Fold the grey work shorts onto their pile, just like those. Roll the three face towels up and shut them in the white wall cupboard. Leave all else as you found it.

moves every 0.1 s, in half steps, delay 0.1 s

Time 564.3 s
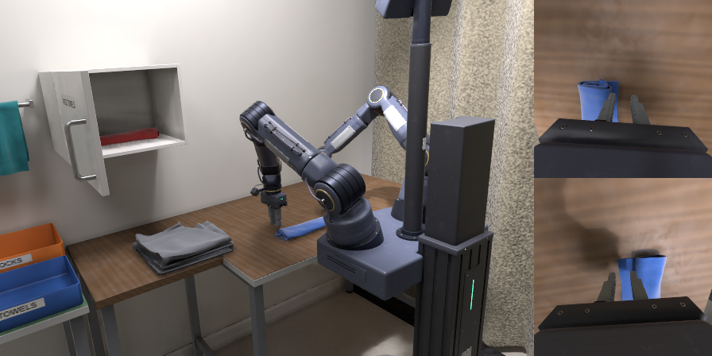C517 R551662653503600495558494418025e605549641 L498662619503600495441506581027e489549564

R499512498 L499516498500496500500
R501514498502498501500 L499518498502496499500
R501516498502498501500 L501518498502496499500
R501516496 L501516498500496500500
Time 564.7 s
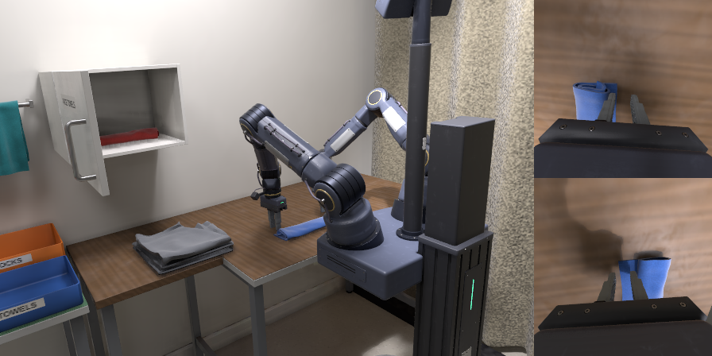C517 R551665653503600496559495420025e604551642 L497666619503600496439505579027e489552566

R503514497 L501514498
R503512497 L503510495
R503508497 L506504492
L509500489
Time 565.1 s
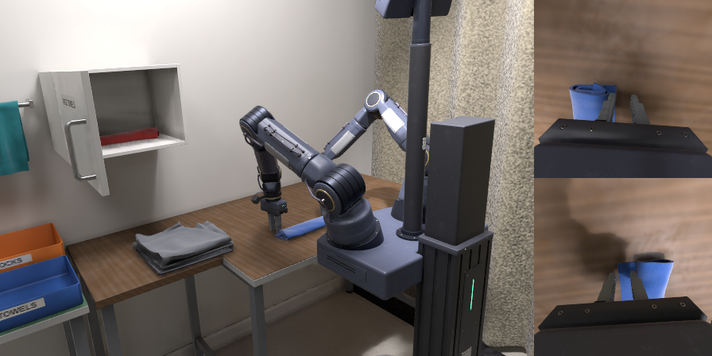C517 R552668653503600496559495420025e603552642 L498668618503600496438506578027e489553567

R503502495 L511500487
L512500482
R501502498 L513500480
R501500498500500500503 L511500487
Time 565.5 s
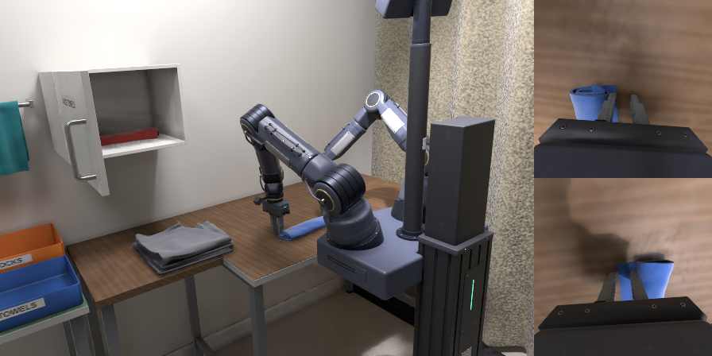C517 R552668652503600496559495420025e603553642 L500668615503600496438505578027e489551566

R501500498500500500503
R501500498500500500503 L501498498500498500500
hold
L499498498
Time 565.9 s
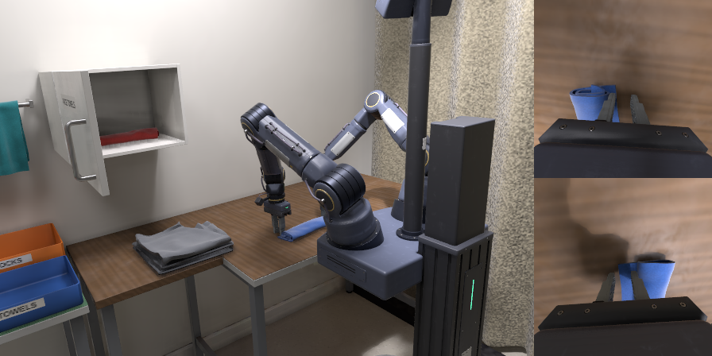C517 R552668652503600496559495420028e603553642 L501668614503600496438505578027e490550566

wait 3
L500486500500502500500
L500474500498504499500
L503468497495506495500
L508470492490506492500
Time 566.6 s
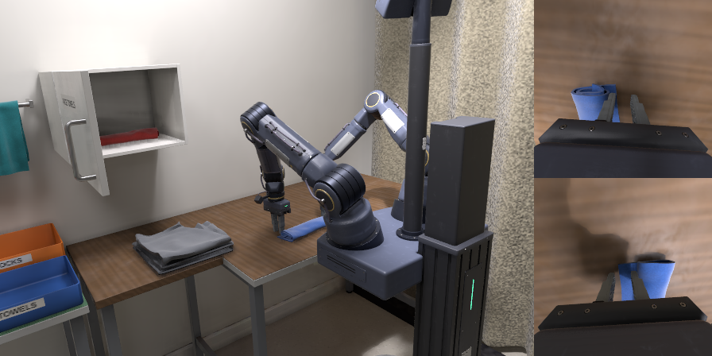C517 R552668652503600496559495420028e603553642 L500665615504600495439507579027e489549564

L512476482487506491500
L517484477485506490500
L518496474485506490500
L520506474487506489500
